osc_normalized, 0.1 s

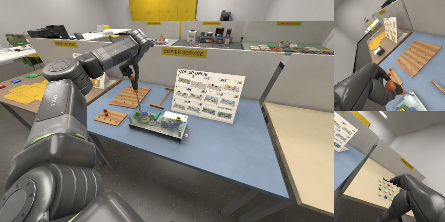R 408 -413 221, 42 2 -91, 91 4 42, 96, tips 15 -12 123, 21 106 124, 4 106 125, -13 107 122, -28 104 102. L 483 599 289, 0 0 -100, 14 -99 0, 12, tips 15 -26 124, 16 -61 125, 7 -45 62, -11 -43 56, -22 -42 51. Base. Head 37 38. Camera 83 50 590, 60 47 -64, 60 -80 -3

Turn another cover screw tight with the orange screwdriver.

[-0.007, 0.003, 0.004, 0.000, 0.000, 0.000, -1.00, 0.000, 0.000, 0.000, 0.000, 0.000, 0.000, 0.000, 0.000, 0.000, 0.000, 0.000, 0.000, 0.000, 0.000, 0.000, 0.002, 0.000, 0.002, 0.003, -0.009, -0.366, 1.00, 0.000, 0.000, 0.000, 0.000, 0.000, 0.000, 0.000, 0.000, 0.000, 0.000, 0.000, 0.000, 0.000, 0.000, 0.000, 0.000, 0.000, 0.000, 0.000, 0.000]
